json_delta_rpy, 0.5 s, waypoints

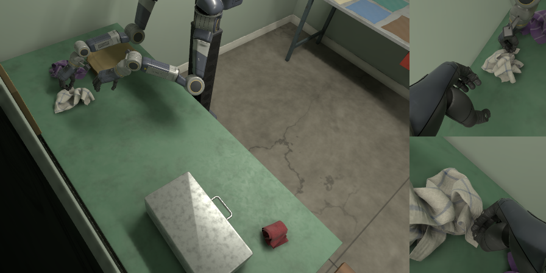R 676 -200 814, 7 0 -100, 100 0 7, 0, tips 14 47 121, 20 54 124, 4 53 123, -13 53 122, -28 56 110. L 562 45 961, 17 -12 -98, -81 55 -21, 50, tips 15 -14 124, 21 -79 125, 4 -79 125, -13 -80 121, -28 -82 109. Base. Camera 937 1108 2041, -43 -40 -80, -77 63 10

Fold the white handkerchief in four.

{"right": {"position": {"x": -0.1, "y": 0.1, "z": -0.8}, "thumb": {"thumb_x": 0.9, "thumb_y": -4.5, "thumb_z": 2.9}, "index": {"index_x": 1.1, "index_y": -0.8, "index_z": 1.1}, "middle": {"middle_x": -0.1, "middle_y": -1.0, "middle_z": 2.0}, "ring": {"ring_x": 0.0, "ring_y": -6.1, "ring_z": 0.0}, "little": {"little_x": 0.7, "little_y": -6.7, "little_z": 0.0}}, "left": {"position": {"x": 0.5, "y": -0.3, "z": -0.2}, "thumb": {"thumb_x": 0.1, "thumb_y": 0.2, "thumb_z": 0.0}, "index": {"index_x": 0.0, "index_y": -0.3, "index_z": 0.0}, "middle": {"middle_x": 0.0, "middle_y": 0.3, "middle_z": 0.0}, "ring": {"ring_x": 0.0, "ring_y": 0.6, "ring_z": 0.0}, "little": {"little_x": 0.1, "little_y": 0.6, "little_z": 0.0}}, "base": {"forward": 0.0, "left": 0.2, "turn_left": 0.0}}
